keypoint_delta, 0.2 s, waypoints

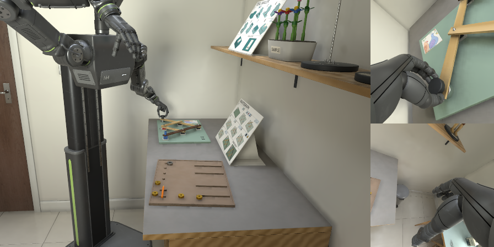R -179 75 925, 0 100 0, 87 0 -50, 81, tips 13 -10 103, 18 89 104, 3 90 105, -11 90 102, -24 88 86. L -149 598 2062, 0 100 0, -97 0 -25, 28, tips 13 -19 104, 21 -60 106, 5 -59 106, -9 -36 47, -18 -35 43. Base. Camera 657, 1 30 95, 100 -3 0

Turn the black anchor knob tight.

R499500499500500501500500501 L498498499525501458478501543t500505500i499493499m500493499r500502502l500500502 B500499500
